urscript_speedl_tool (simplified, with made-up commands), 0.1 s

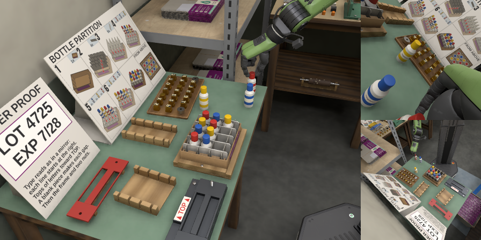R 203 607 998, 0 99 17, -100 0 -1, 6, tips 15 31 124, 16 59 126, 6 44 69, -10 40 61. Base. Camera 688, -3 62 78, 100 5 0

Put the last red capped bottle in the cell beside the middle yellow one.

speedl(in_tool([-0.015, 0.000, -0.090, 0.01, -0.01, 0.18]), a=5)
rq_move(255)
set_thumb([0.000, 0.000, 0.000])
set_index([0.000, 0.000, 0.000])
set_middle([0.000, 0.001, -0.019])
set_ring([0.000, 0.010, -0.016])
set_base([0.000, 0.000, 0.00])
